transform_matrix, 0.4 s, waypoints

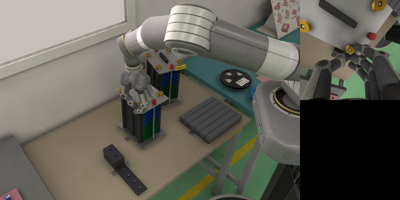R 574 -162 1025, -6 3 -100, -96 26 7, 0, tips 0 -12 174, 30 16 178, 0 11 176, -30 6 175. Base. Camera 419 706 1826, 9 -75 -66, -99 -13 1
matrix: -0.260 -0.964 -0.062 0.574 -0.966 0.259 0.029 -0.162 -0.012 0.067 -0.998 1.025; gripper: 0.000; thumb: 0.000 -0.012 0.174; index: 0.030 0.016 0.178; middle: 0.000 0.011 0.176; ring: -0.030 0.006 0.175
base: 0.000 0.000 0.000

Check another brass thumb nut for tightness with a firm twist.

matrix: -0.312 -0.948 -0.061 0.573 -0.950 0.311 0.026 -0.168 -0.005 0.066 -0.998 1.026; gripper: 0.011; thumb: 0.000 -0.017 0.174; index: 0.030 0.019 0.177; middle: 0.000 0.018 0.177; ring: -0.030 0.010 0.175
